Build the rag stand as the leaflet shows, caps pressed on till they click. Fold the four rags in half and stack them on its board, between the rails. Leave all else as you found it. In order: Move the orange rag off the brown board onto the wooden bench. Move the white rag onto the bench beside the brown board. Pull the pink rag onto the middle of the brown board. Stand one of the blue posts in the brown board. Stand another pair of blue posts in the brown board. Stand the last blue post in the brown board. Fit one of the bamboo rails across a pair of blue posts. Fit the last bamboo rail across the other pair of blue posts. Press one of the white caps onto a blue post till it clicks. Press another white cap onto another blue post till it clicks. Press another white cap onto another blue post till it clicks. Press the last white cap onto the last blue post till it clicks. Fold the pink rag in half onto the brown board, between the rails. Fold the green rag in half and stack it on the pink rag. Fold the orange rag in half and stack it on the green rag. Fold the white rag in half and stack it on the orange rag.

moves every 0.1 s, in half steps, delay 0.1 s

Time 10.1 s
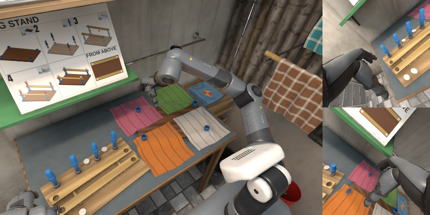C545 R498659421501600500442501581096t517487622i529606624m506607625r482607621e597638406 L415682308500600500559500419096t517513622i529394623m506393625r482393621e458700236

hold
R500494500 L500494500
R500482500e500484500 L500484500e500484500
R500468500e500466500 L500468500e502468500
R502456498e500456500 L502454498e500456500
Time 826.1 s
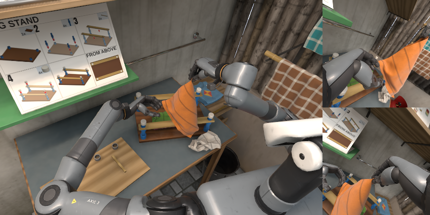C545 R540624413474590534461458582000t516546624i524555626m506552626r487548621e631651386 L508668413593537493489509401036t517480624i526427625m506427624r485427621e442648305

L494508502
L496506500
L498502500
hold
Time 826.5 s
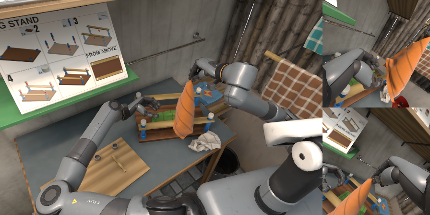C545 R540624413474590534461458582000t516546624i524555626m506552626r487548621e631651386 L507670413592537493489509401036t517480624i526427625m506427624r485427621e443649305

hold
hold
hold
hold
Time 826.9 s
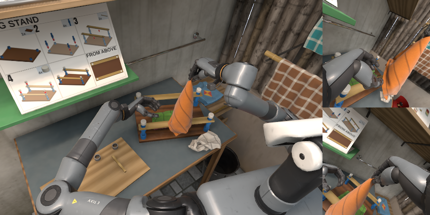C545 R540624413474590534461458582000t516546624i524555626m506552626r487548621e631651386 L506670413592537493489509401036t517480624i526427625m506427624r485427621e443649305

hold
hold
hold
hold
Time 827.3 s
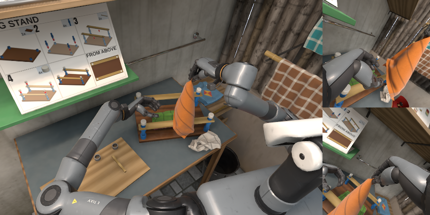C545 R540624413474590534461458582000t516546624i524555626m506552626r487548621e631651386 L506670413592537493489509401036t517480624i526427625m506427624r485427621e443649305

hold
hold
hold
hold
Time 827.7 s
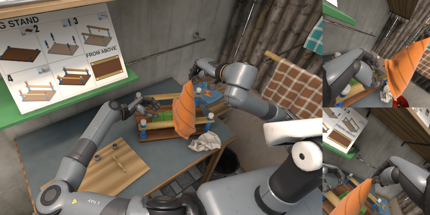C545 R540624413474590534461458582000t516546624i524555626m506552626r487548621e631651386 L506670413592537493489509401036t517480624i526427625m506427624r485427621e443649305

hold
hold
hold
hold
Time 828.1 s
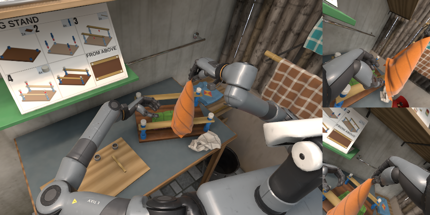C545 R540624413474590534461458582000t516546624i524555626m506552626r487548621e631651386 L506670413592538493489509401036t517480624i526427625m506427624r485427621e443649305

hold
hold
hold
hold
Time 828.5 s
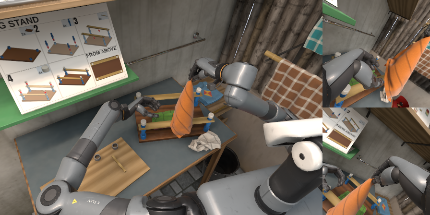C545 R540624413474590534461458582000t516546624i524555626m506552626r487548621e631651386 L506670413592538493489509401036t517480624i526427625m506427624r485427621e443649305

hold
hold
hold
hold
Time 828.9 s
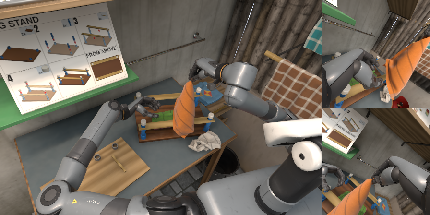C545 R540624413474590534461458582000t516546624i524555626m506552626r487548621e631651386 L506670413592537493489509401036t517480624i526427625m506427624r485427621e443649305

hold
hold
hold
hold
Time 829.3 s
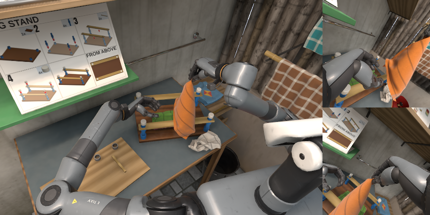C545 R540624413474590534461458582000t516546624i524555626m506552626r487548621e631651386 L506670413592537493489509401036t517480624i526427625m506427624r485427621e443649305

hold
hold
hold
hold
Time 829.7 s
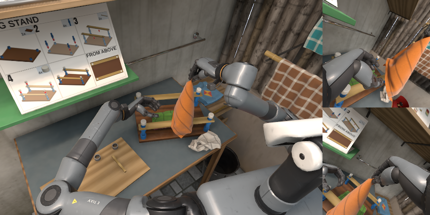C545 R540624413474590534461458582000t516546624i524555626m506552626r487548621e631651386 L506670413592537493489509401036t517480624i526427625m506427624r485427621e443649305

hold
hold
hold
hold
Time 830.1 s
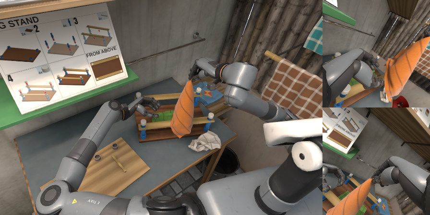C545 R540624413474590534461458582000t516546624i524555626m506552626r487548621e631651386 L506670413592537493489509401036t517480624i526427625m506427624r485427621e443649305

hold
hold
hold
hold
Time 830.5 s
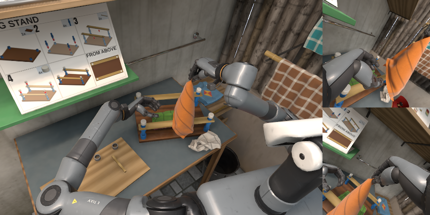C545 R540624413474590534461458582000t516546624i524555626m506552626r487548621e631651386 L506670413592537493489509401036t517480624i526427625m506427624r485427621e443649305

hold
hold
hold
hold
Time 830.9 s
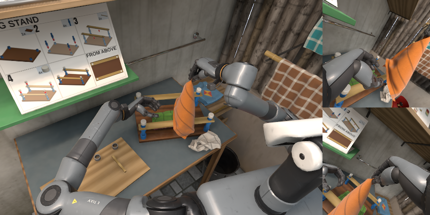C545 R540624413474590534461458582000t516546624i524555626m506552626r487548621e631651386 L506670413592537493489509401036t517480624i526427625m506427624r485427621e443649305

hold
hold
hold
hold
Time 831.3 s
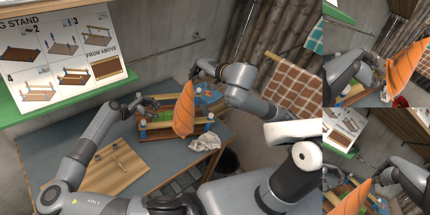C545 R540624413474590534461458582000t516546624i524555626m506552626r487548621e631651386 L506670413592537493489509401036t517480624i526427625m506427624r485427621e443649305

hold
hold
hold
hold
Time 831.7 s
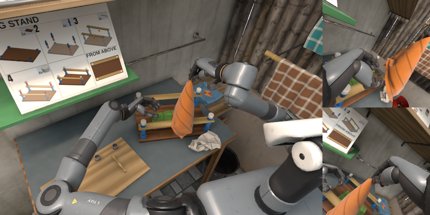C545 R540624413474590534461458582000t516546624i524555626m506552626r487548621e631651386 L506670413592537493489509401036t517480624i526427625m506427624r485427621e443649305

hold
R502500500502494500500 L500500498
R504500500502486498500
R504500500502480498500 L500498496
R506498500502474498500 L500496494
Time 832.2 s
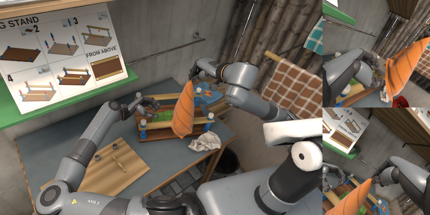C545 R540625413473590534456457579000t516545624i524554626m506552626r487548621e633651386 L506670413592537493489509401036t517480624i526427625m506427624r485427621e443649305

R506500500502472498500 L500496492
R506498498502472498500 L500498492
R506498500502472498500 L499498492
R506500500502472498500 L498496494
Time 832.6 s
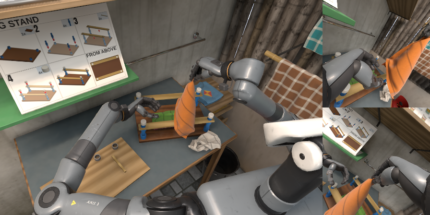C545 R541624413468590529441457568000t515546624i524554626m506552626r487548621e637654383 L506670412592538493489509401036t517480624i526427625m506427624r485427621e442648303

R506500500502472498500 L500496494
R506500500502470498500 L500496494
R506498500502470498500 L500498494
R506500500502472496500 L500498494
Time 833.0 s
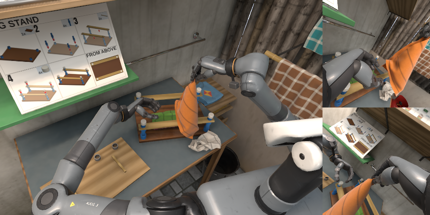C545 R542624413464590523427457553000t515546624i524554626m506553626r487548621e640656382 L506669410592538493489509401036t517480624i526427625m506427624r485427621e442648302

R506500500502472496500 L499496492
R504500500502470498500 L499496492
R504498500502472498500 L498498494
R504498500502472498500 L500498494
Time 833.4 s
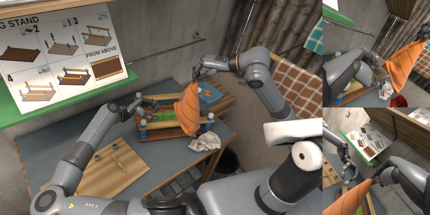C545 R543624413462591517416458535000t515546624i524554626m506553626r487548621e641657381 L506668409592537493489509401036t517480624i526427625m506427624r485427621e441647300

R506500500502472498500 L500496494
R506500500502472498500 L498496494
R504500500502472496500 L498498494
R504498500502470496500 L500498492
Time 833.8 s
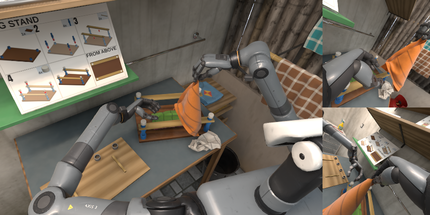C545 R544624413460591510410459515000t515546624i524554625m506553626r487548621e640657381 L506668407592538493489509401036t517480624i526427625m506427624r485427621e441646299

R504500500502470498500 L500498492
R504500500502472498500 L498496494
R504500500502472496500 L498496494
R504500500502472496500 L500496494500502500500
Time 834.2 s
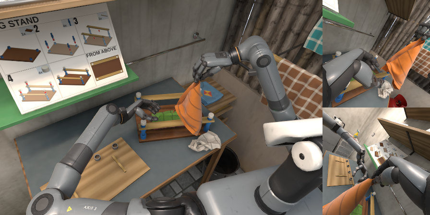C545 R545624413460592503408460494000t515546624i524553625m506553626r487548621e637655383 L506667406592538494490509401036t517480624i526427625m506427624r485427621e441646298

R504498500504472496500 L500498494e498492498
R504500500502472496500 L500498494
R504500500502472498500 L499498492
R504500500502472498500 L499496492
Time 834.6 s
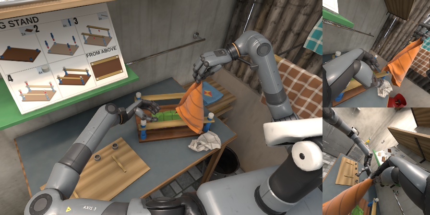C545 R546624413463593497411463474000t514546624i524553625m506553627r487548621e633652385 L506667405592538493489509401036t517480624i526427625m506427624r485427621e440645297

R504498500502474496500 L500496494
R504500500502478496500 L500498496e500508494
R502500500502484498500 L500500496e502514496
R502500500500488498500 L500498496e502512496
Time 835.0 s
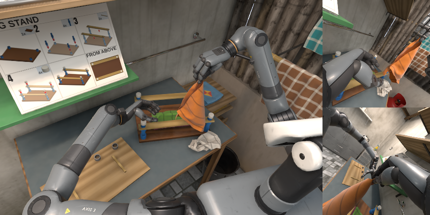C545 R547624413465593492417465457000t514546624i524553625m506553627r487548621e629649387 L505666403592538493489509401036t517480624i526427625m506427624r485427621e440645296

L500498498
R500500500500498500500
hold
hold
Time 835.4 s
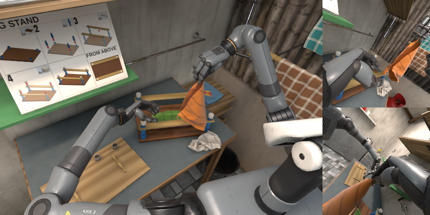C545 R547624413467594490419466452000t514546624i524553625m506553627r487548621e628648388 L505666403592538493489509401036t517480624i526427625m506427624r485427621e440646295

hold
hold
hold
hold
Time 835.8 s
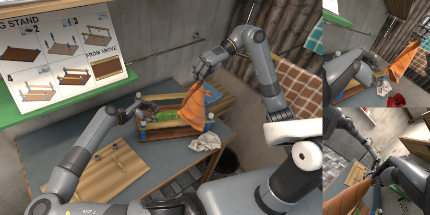C545 R547624413466594490419466452000t514546624i524553625m506553627r487548621e628648388 L505666403592538493489509401036t517480624i526427625m506427624r485427621e440646295

hold
hold
hold
hold
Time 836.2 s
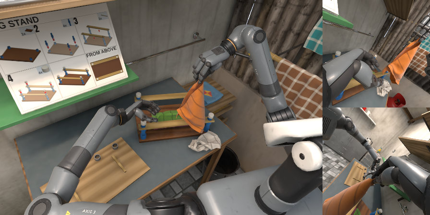C545 R547624413466594490419466452000t514546624i524553625m506553627r487548621e628648388 L505666403592538493489509401036t517480624i526427625m506427624r485427621e440646295

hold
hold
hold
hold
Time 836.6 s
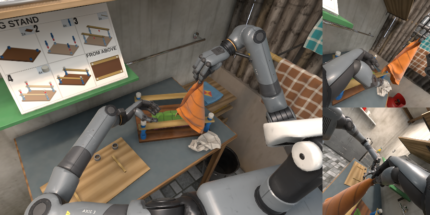C545 R547624413466594490419466452000t514546624i524553625m506553627r487548621e628648388 L505666403592538493489509401036t517480624i526427625m506427624r485427621e440646295

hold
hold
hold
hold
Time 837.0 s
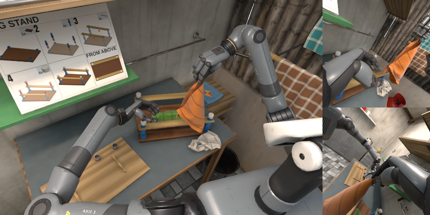C545 R547624413466594490419466452000t514546624i524553625m506553627r487548621e628648388 L505666403592538493489509401036t517480624i526427625m506427624r485427621e440646295

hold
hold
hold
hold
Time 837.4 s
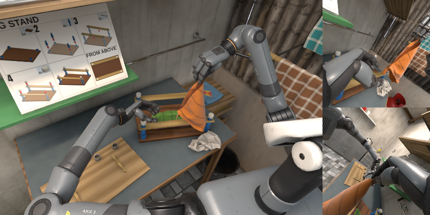C545 R547624413466594490419466452000t514546624i524553625m506553627r487548621e628648388 L505666403592538493489509401036t517480624i526427625m506427624r485427621e440646295

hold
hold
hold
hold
